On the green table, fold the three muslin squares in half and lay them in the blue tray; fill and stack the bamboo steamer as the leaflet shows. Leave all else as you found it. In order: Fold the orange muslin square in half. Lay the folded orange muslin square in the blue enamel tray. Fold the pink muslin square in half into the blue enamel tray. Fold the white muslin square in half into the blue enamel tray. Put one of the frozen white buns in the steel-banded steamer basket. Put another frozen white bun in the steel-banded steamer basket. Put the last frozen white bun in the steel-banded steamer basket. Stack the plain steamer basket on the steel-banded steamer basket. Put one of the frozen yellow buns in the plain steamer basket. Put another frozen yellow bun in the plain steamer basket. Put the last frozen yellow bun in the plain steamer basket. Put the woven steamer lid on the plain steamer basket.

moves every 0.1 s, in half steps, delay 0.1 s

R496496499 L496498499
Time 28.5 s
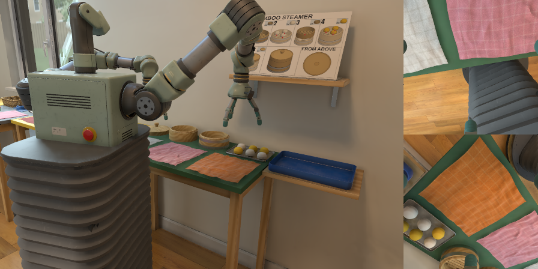C516 R539562515500600500402500522142t500418647i571541647m429541647e529474451 L440573574500600500598500478142t500582647i571459647m429459647e370510574

L494498500500498500500
L490498503500492500500
R499498497 L483498507500486500500
L477500511500480500500
L467500516500472500500
L461500522500466500500
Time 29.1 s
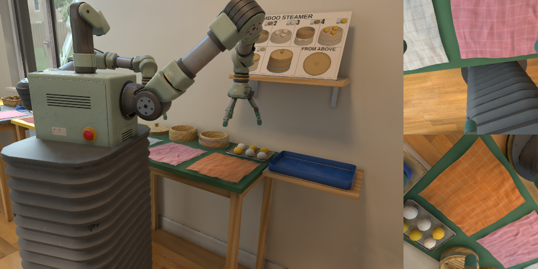C516 R539562515500600500402500522142t500418647i571541647m429541647e529474451 L438573575500600500599500483142t500582647i571459647m429459647e368510574

L456500525500460500500
R496496499 L453502526500458500500
L451502526500456500500
L450502527500456500500
L450502527500456500500
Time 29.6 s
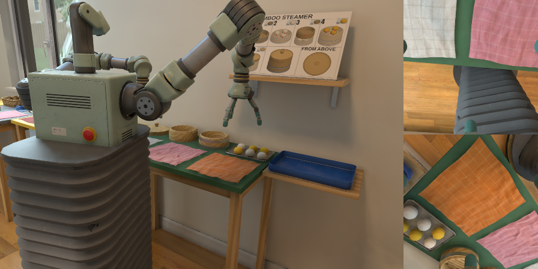C516 R539562515500600500402500522142t500418647i571541647m429541647e529474451 L431574580500600500600500508142t500582647i571459647m429459647e360511575

L450502527500458500500
L450502527500458500500
L450502527500458500500
L450502527500456500500
L451502526500456500500
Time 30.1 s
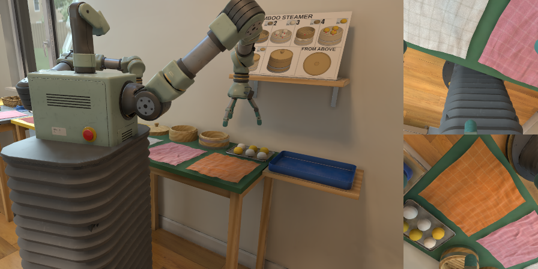C516 R539562515500600500403500522142t500418647i571541647m429541647e529474451 L422575585500600500593500536142t500582647i571459647m429459647e352513575

L453502526500456500500
L453502526502456501500
L456500525502460501500
L458500524502464501500
L466500518500470500500
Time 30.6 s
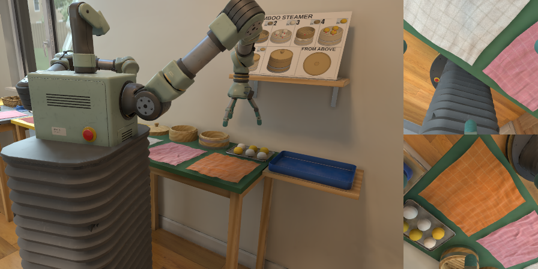C516 R539562515500600500403500522142t500418647i571541647m429541647e529474451 L413576590500600500579500562142t500582647i571459647m429459647e344514575

L472500514500476500500
L480500508500484500500
hold
hold
hold
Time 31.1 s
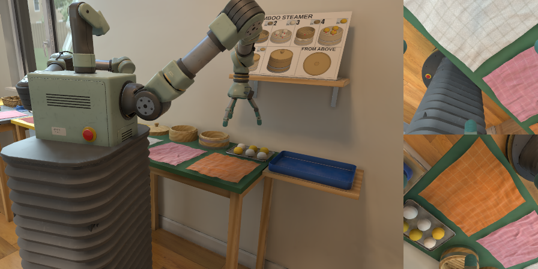C516 R539562515500600500403500522142t500418647i571541647m429541647e529474451 L408576593500600500568500573142t500582647i571459647m429459647e340515574

hold
hold
hold
L497494497
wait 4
L496498499 B500499499
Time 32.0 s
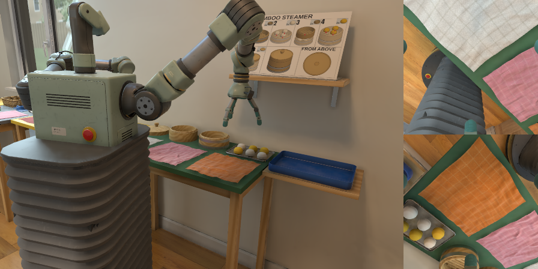C516 R539562515500600500403500522142t500418647i571541647m429541647e529474451 L408576593500600500568500573142t500582647i571459647m429459647e340515574

B499493495
B498483487
B497471477
B495459468
B493450461
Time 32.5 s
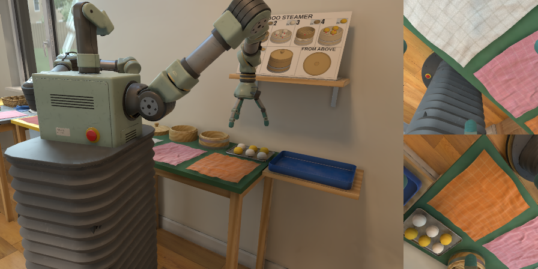C516 R547561506500600499404501527142t500418647i571541647m429541647e534474444 L420576591501600500571500570142t500582647i571459647m429459647e349515574

B492443456
B492439453
B491437451
B491438451
B491441453
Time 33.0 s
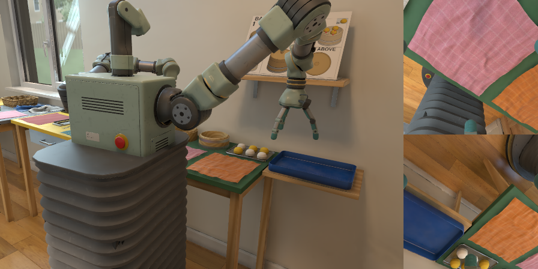C516 R582562471500600500409500542142t500418647i571541647m429541647e556474414 L469576575500600500582500558142t500582647i571459647m429459647e393515571

B492447458
B494455465
B496464472
B497475481
B498488490
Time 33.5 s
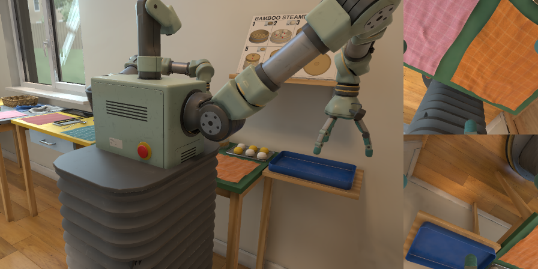C516 R603562439499600500415499553142t500418647i571541647m429541647e571474384 L505576557500600500588500547142t500582647i571459647m429459647e432515562

hold
hold
R496496501
hold
hold
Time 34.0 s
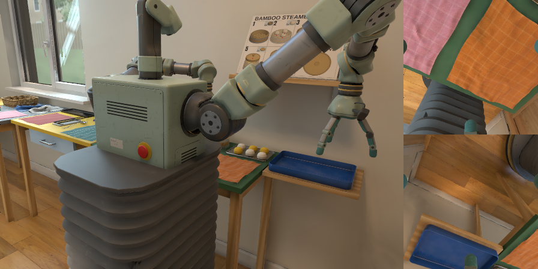C516 R603561437500600500416500554142t500418647i571541647m429541647e572474380 L506576556500600500589500546142t500582647i571459647m429459647e436515561

hold
hold
hold
R494496506504498499500 L496498501
R492498510509496499500
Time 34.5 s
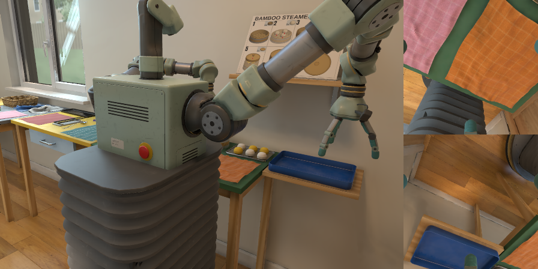C516 R604562437500600500416500554142t500418647i571541647m429541647e573474380 L507576556500600500589500546142t500582647i571459647m429459647e437515561

R490502518515492499500
R487504525520488498500
R483504537528486497500
R479506543533482496500
R477506549537480496500
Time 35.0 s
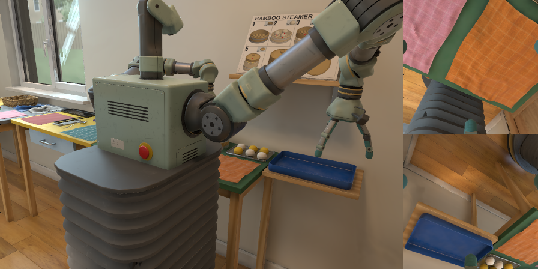C516 R603563442500599512413494548142t500418647i571541647m429541647e574477376 L507576555500600500589500546142t500582647i571459647m429459647e437515560

R477506549537480496500
R477504547537482498500
R479504542532484498500
R485502533526486498500
R487502525518490498500
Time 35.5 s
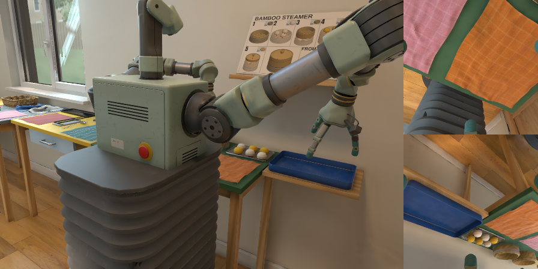C516 R599564451499594534407486535142t500418647i571541647m429541647e577487367 L507576555500600500589500546142t500582647i571459647m429459647e437515560

R490500516511494498500
R493498508
hold
hold
hold
hold
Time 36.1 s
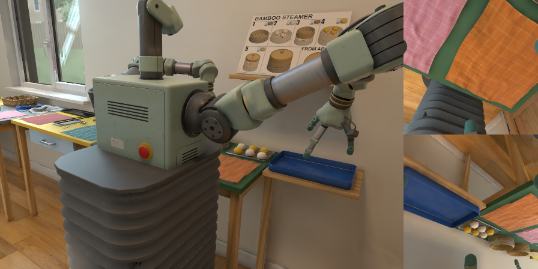C516 R598565454498591541406485531142t500418647i571541647m429541647e578491365 L507576555500600500589500546142t500582647i571459647m429459647e437515561

hold
R495496496
hold
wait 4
Re512522496
Re521544488
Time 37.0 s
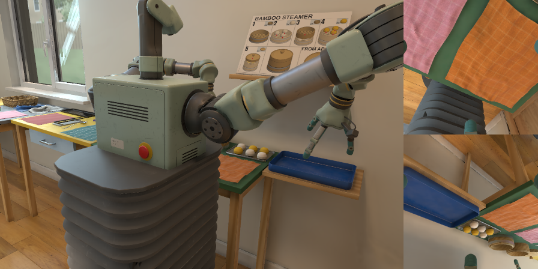C516 R597564454498591540406485531142t500418647i571541647m429541647e578491365 L507576555500600500589500546142t500582647i571459647m429459647e437515561

Re529566483
Re531574483
R498496499e532578486
R498496499500500500500e531578489
Re532580494
